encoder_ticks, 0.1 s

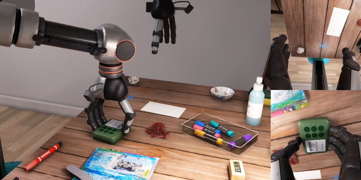R joints 90 33 -106 76 -85 75 51, 610 -198 776, -1 0 -100, -99 16 1, 64, tips 0 -43 145, 23 38 147, 0 38 147, -23 38 146. L joints 89 18 -76 60 -98 102 -49, 658 110 936, 0 0 -100, 0 -100 0, 126, tips 0 76 145, 23 -74 147, 0 -74 147, -23 -74 147. Torso joints 584. Camera 932 -915 1193, -31 88 -37, 94 34 1
3077,2422,837,2913,1078,2899,2633,64,0,-43,145,23,38,147,0,38,147,-23,38,146,3064,2252,1188,2725,935,3207,1488,126,0,76,145,23,-74,147,0,-74,147,-23,-74,147,584

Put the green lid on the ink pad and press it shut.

3073,2421,837,2911,1075,2895,2633,49,0,-15,139,23,21,144,0,21,144,-23,20,143,3064,2252,1188,2725,935,3207,1488,126,0,76,145,23,-74,147,0,-74,147,-23,-74,147,584
